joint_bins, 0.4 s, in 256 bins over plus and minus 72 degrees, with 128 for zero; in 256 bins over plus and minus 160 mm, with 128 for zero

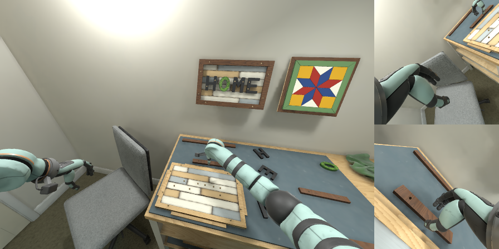R joints 57 19 -38 61 40 -81 74, 650 -128 46, -1 0 -100, 98 -19 -1, 37, tips 13 15 104, 18 63 105, 3 64 105. L joints 86 110 -95 129 81 -42 51, 412 370 208, 0 0 -100, -98 18 0, 41, tips 13 -12 105, 18 -66 105, 3 -66 106. Torso joints 272. Base. Head 0 27. Camera 136 2 620, 84 0 -54, 0 -100 0

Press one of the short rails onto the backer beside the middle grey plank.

127 127 126 124 124 135 126 115 128 128 128 128 128 128 128 128 128 128 128 128 128 128 128 128 132 128 128 128 128 128 128 128 128 128 128 128 128 128 128 128
